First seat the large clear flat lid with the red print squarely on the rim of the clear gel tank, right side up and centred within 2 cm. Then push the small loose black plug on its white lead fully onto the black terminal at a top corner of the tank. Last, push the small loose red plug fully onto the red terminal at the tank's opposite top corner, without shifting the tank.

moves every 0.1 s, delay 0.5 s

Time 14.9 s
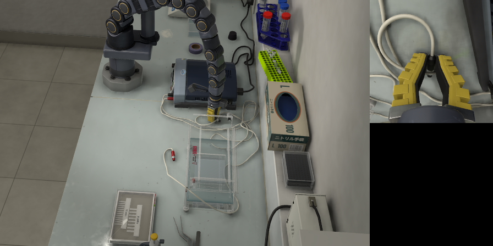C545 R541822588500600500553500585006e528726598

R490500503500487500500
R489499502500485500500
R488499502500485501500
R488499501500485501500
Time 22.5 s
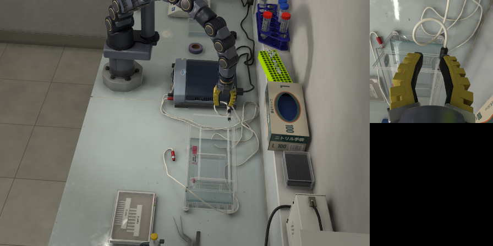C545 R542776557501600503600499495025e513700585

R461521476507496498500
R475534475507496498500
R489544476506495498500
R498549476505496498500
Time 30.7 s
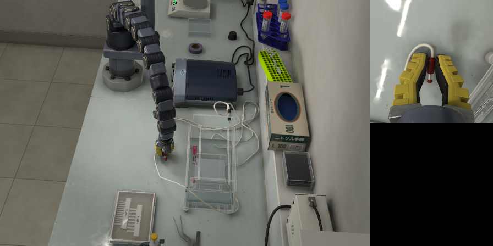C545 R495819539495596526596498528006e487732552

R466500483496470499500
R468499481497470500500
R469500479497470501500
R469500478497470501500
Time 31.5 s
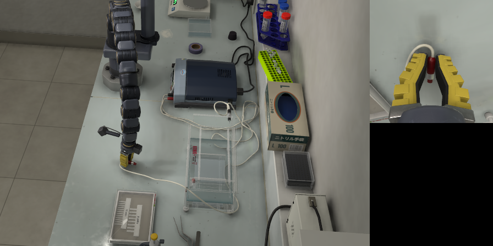C545 R464819526489599507538498592006e467728549

R476500471498470504500
R479500470498470505500
R480500468498471506500
R483499468498472506500
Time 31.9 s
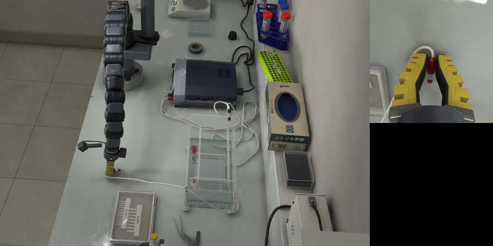C545 R450819514487599495488504599006e456731546

R485500470498473506500
R487500475498477505500
R490503480498482504500
R493507486498488502500
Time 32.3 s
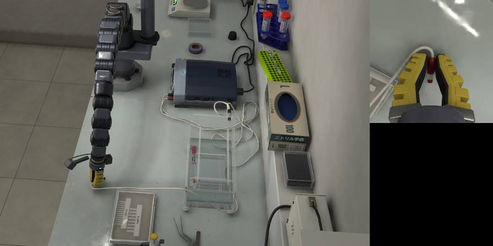C545 R442819503486598487450504587006e451735544

R497511493498494502500
R499510498496498504500
R499503499492500506500
R499500500488500508500
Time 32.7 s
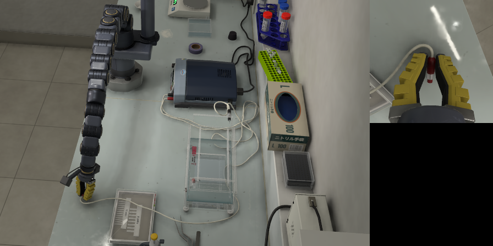C545 R435819488484596477419501558006e445745540

R499500501485500509500
R501500501486500508500
R503501500488500507500
R502501500489500507500
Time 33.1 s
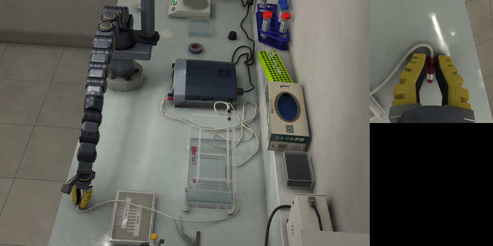C545 R433822485482594470414499551006e446747541

R501502501490500507500
R501502501490500507500
R500502502489500507500
R500502502489500508500
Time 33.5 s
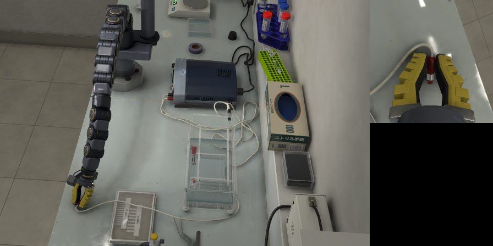C545 R433822486472583452414500551006e453746544

R499500501490500507500
R499499500494500504500
hold
hold
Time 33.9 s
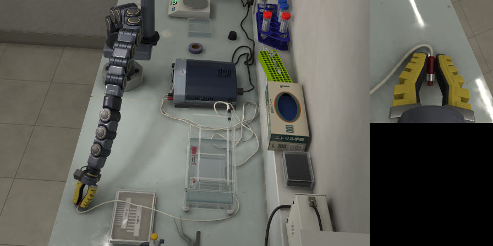C545 R434823486465571439414501551006e463755551

R501500499
hold
hold
hold
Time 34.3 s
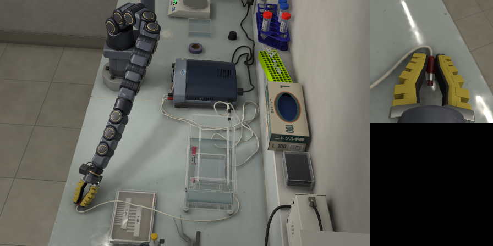C545 R433823486460561432414500551006e468763556

hold
R500502500
hold
R500500500
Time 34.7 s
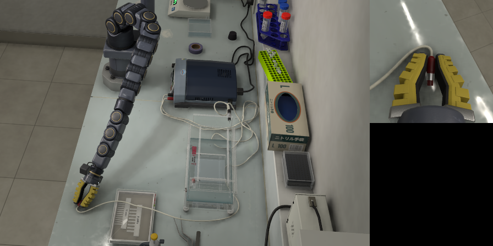C545 R434823486460561431414500551006e469763556

hold
hold
hold
hold
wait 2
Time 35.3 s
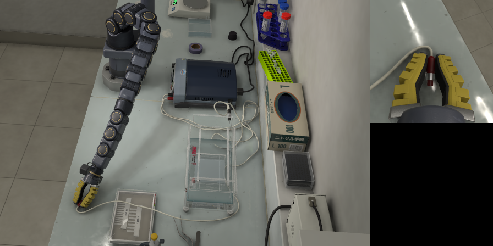C545 R434823486460561431414500551006e469763556

hold
hold
Re498496498
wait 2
Re496496497
R499498500
R501486500500500499500
R506474499499499497500
R521471497497497491500
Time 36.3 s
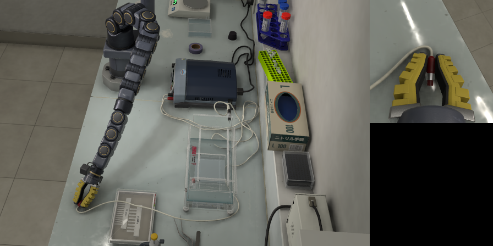C545 R434823486460561431414500550006e468762556

R536474495496494486500
R543476493495492483500
R543478492495493482500
R530486495497495487500
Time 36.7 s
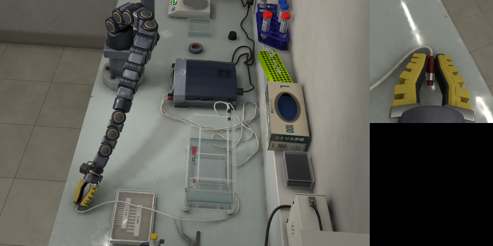C545 R434819486461561431414501550006e467755556

R518492496498497492500
R511496498499498495500
R510496499499498496500
R509495499498498496500e497495501
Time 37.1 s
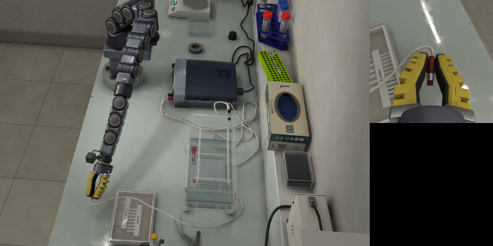C545 R450808484481563425412523542006e467744559

R510494499498498496500e496494500
R511493499498498495500
R512493498498498495500
R514493497498498494500
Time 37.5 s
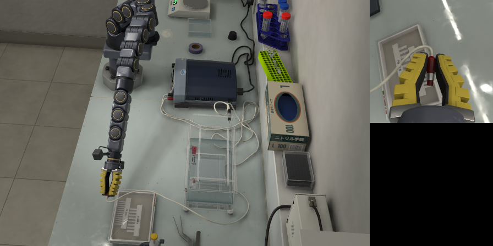C545 R458804483492563423414535537006e467742559

R527487495496495489500
R540481494495493484500
R545478494495492481500
R547477492494492480500
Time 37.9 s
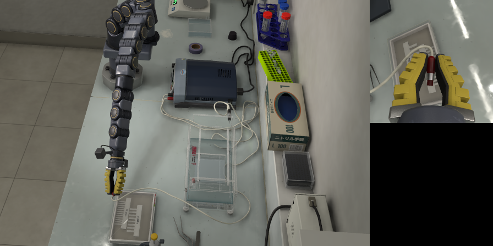C545 R462802483497562421415540534006e466740559

R546479493494492481500
R546479494493492481500
R544479494493492482500
R540483493495493484500
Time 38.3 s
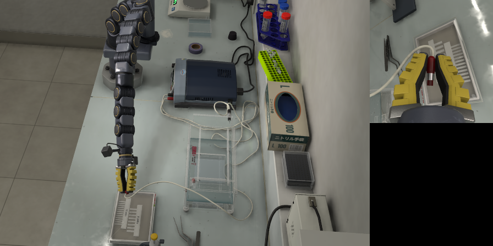C545 R476795481515556418423558525006e465734557

R534489489496495488500
R527494486497496492500
R518498485498498495500
R511504487
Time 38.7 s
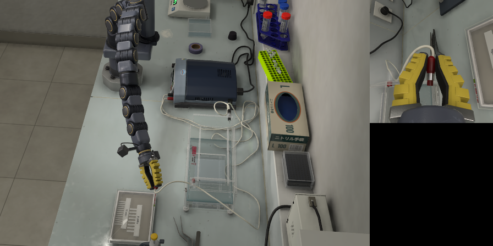C545 R497785478539540417441580511006e469732554

R505502492
hold
hold
hold
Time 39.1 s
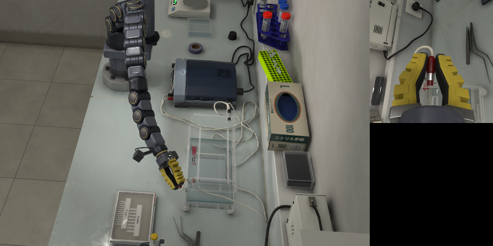C545 R509781474550529418453588503006e475735551

R500501499
R499502496
R498503492501500500500
R500502489
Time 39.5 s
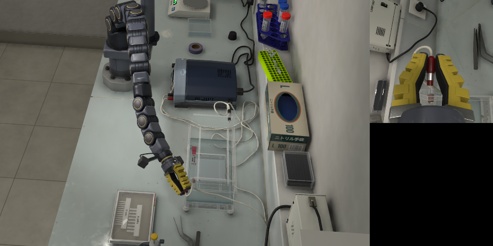C545 R512782470550528418455589503006e478738549

R503502489
R506503492
R508504496
R508504499
R509504502
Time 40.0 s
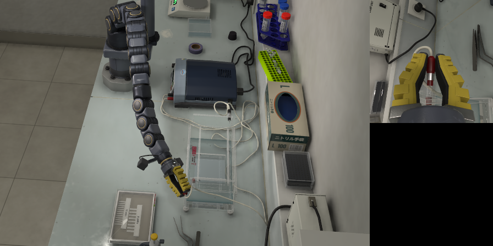C545 R512783469550529419455589504006e477740548

R507503504
R504502504
R502500503
hold
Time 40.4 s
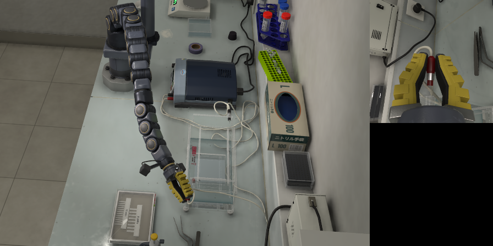C545 R514784465550529419455589504006e479744546

hold
hold
hold
hold
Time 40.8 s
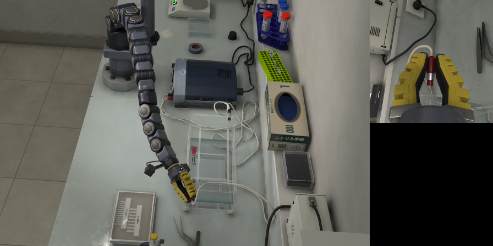C545 R517786467550529419455589504006e481745547

hold
hold
hold
hold
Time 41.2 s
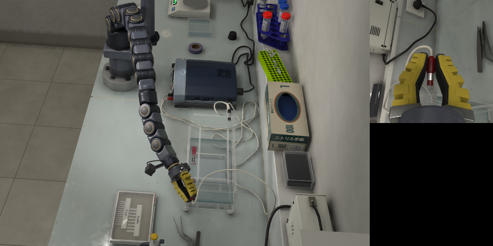C545 R517786467550529419455589504006e481744547

hold
hold
hold
hold
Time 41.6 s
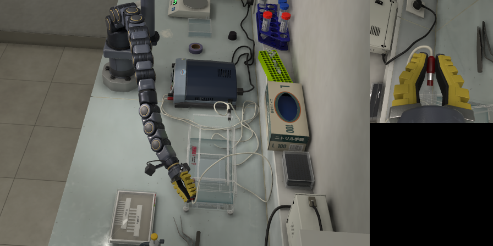C545 R517786467550529419455589504006e481744547

hold
hold
R500500501
R500500503
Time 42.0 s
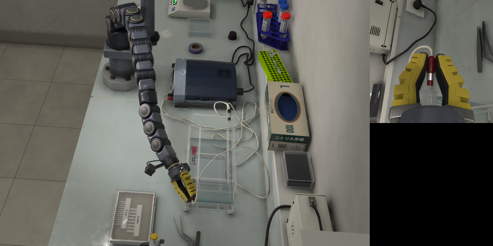C545 R517786467550529419455589504006e481744547

R500500505
R500501505
R500501506500500500500
R500501506
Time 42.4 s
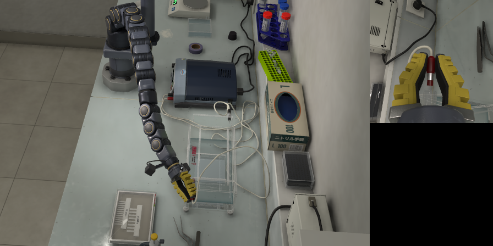C545 R517786467550529419455589504006e481744547

R500501506
R501500505
hold
hold
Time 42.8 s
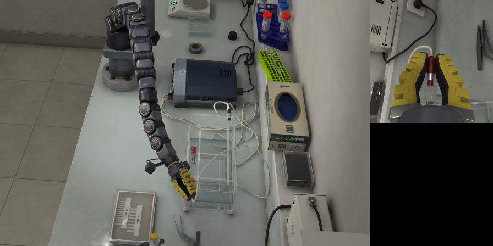C545 R517786468550529418455589504006e482743548

R500500501
R500501503
R501501504500499500500
R501501506
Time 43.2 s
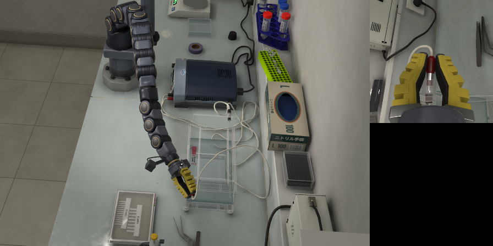C545 R517786471550529418455589504006e482742550

R502501508501498500500
R502501507
hold
hold
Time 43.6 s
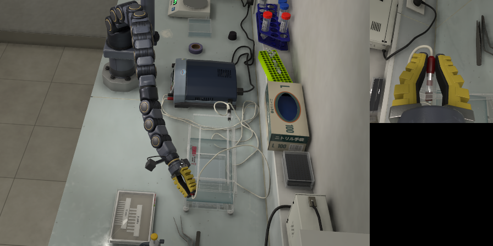C545 R517786472550529418455589504006e482742550

hold
R501501501
R501501499
R501501499
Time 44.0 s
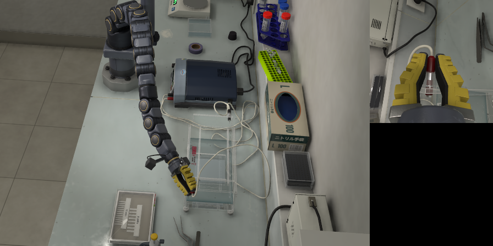C545 R517786473551529419455589504006e481741550

hold
hold
R501501499499500500517
hold
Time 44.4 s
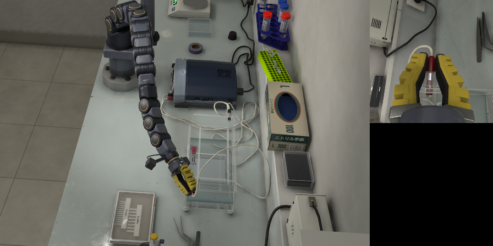C545 R517786473552529420455589504006e481741550

R500500499500500500500
hold
R494496502
R484491506
R477484511
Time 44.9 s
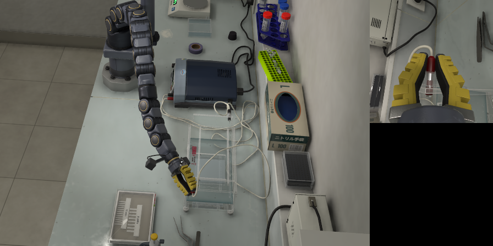C545 R518786473552529420455589503013e481741550

R475476514
R478472515
R482471514
R487476513
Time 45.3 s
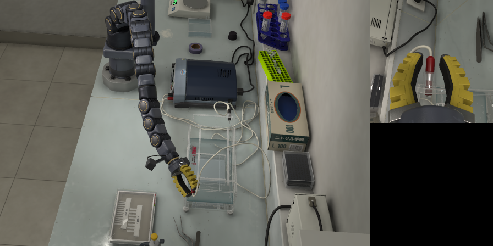C545 R516785473552529420455589503025e478739550

R490479510500500501500
R493486507
hold
hold
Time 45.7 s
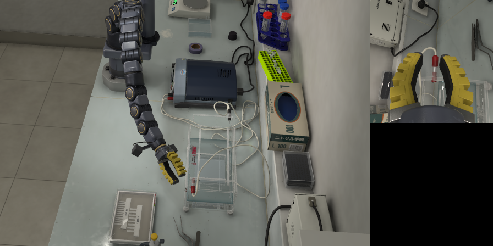C545 R506775479552529420455589503025e467725554

R500500500
hold
hold
hold
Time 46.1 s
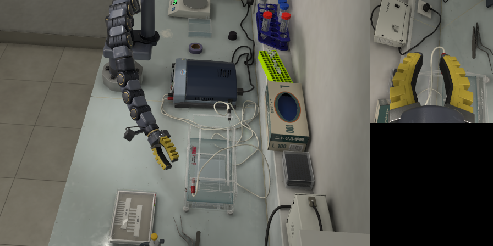C545 R502767483552529420455589503025e462719557

hold
hold
hold
hold
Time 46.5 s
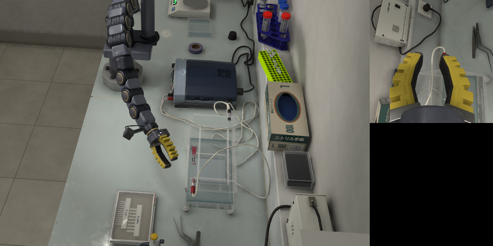C545 R502767483552529420455589503025e462719557

hold
hold
hold
hold
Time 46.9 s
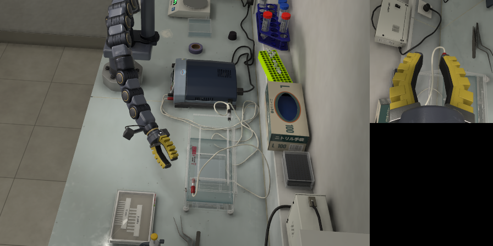C545 R502767483552529420455589503025e462719557

done
